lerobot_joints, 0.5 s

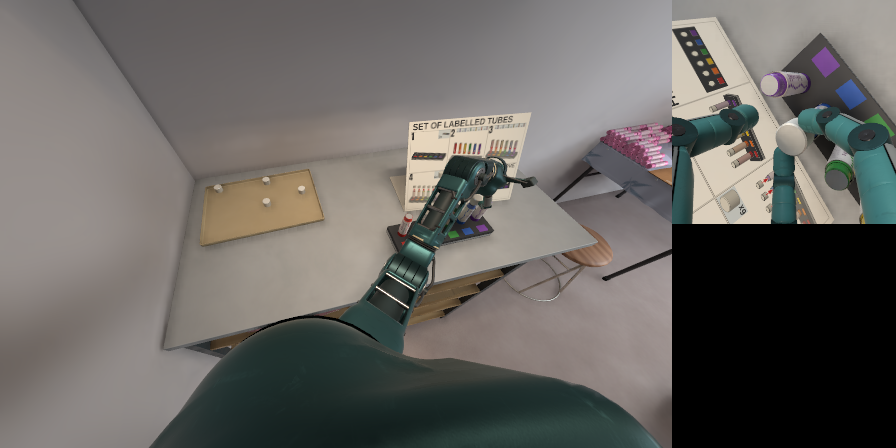R joints 54 47 82 -26 -62 -159, 408 -579 152, 10 -49 -86, -18 85 -50, 34, tips 0 -32 153, 19 11 155, -20 11 155. Torso joints 605. Base. Head -18 53. Camera 100 -24 641, 56 -19 -80, -32 -95 0
{"j1.pos": 54.2, "j2.pos": 46.8, "j3.pos": 81.5, "j4.pos": -25.7, "j5.pos": -62.4, "j6.pos": -159.1, "grip.pos": 23, "thumb_x.pos": 0.0, "thumb_y.pos": -31.6, "thumb_z.pos": 152.7, "index_x.pos": 19.1, "index_y.pos": 11.0, "index_z.pos": 154.8, "middle_x.pos": -19.9, "middle_y.pos": 11.5, "middle_z.pos": 155.1, "t1.pos": 605.0, "forward.pos": 0.0, "left.pos": 0.0, "turn_left.pos": 0.0, "pan.pos": -18.4, "tilt.pos": 53.5}

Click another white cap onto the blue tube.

{"j1.pos": 54.2, "j2.pos": 45.7, "j3.pos": 80.9, "j4.pos": -26.1, "j5.pos": -60.8, "j6.pos": -158.3, "grip.pos": 13, "thumb_x.pos": 0.0, "thumb_y.pos": -32.2, "thumb_z.pos": 152.7, "index_x.pos": 8.0, "index_y.pos": 4.5, "index_z.pos": 150.2, "middle_x.pos": -8.3, "middle_y.pos": 4.7, "middle_z.pos": 150.5, "t1.pos": 605.0, "forward.pos": 0.0, "left.pos": 0.0, "turn_left.pos": 0.0, "pan.pos": -18.3, "tilt.pos": 53.5}
